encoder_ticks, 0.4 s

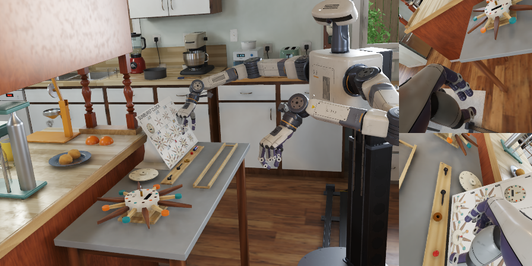R joints 77 72 -89 72 115 -48 -44, 587 -490 947, 1 0 -100, 84 54 1, 41, tips 15 8 125, 15 85 125, 6 44 75, -10 40 66, -22 39 60. L joints 61 68 -61 127 52 -76 57, 499 269 1016, 0 0 -100, -100 0 0, 17, tips 15 -31 125, 23 -63 126, 7 -63 125, -10 -41 66, -22 -39 59. Torso joints 733. Base. Camera 1118 1553 1593, -26 -92 -30, -95 30 -8
2926,2865,1038,2871,3355,1498,1544,41,15,8,125,15,85,125,6,44,75,-10,40,66,-22,39,60,2739,2826,1353,3494,2636,1178,2700,17,15,-31,125,23,-63,126,7,-63,125,-10,-41,66,-22,-39,59,733,0,0,2048

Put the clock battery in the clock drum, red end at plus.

2814,2825,1107,2625,3535,1288,1075,41,15,8,125,15,85,125,6,44,75,-10,40,66,-21,39,60,2740,2826,1353,3493,2636,1178,2699,17,15,-31,125,23,-63,126,7,-63,125,-10,-41,66,-21,-39,59,733,0,0,2048
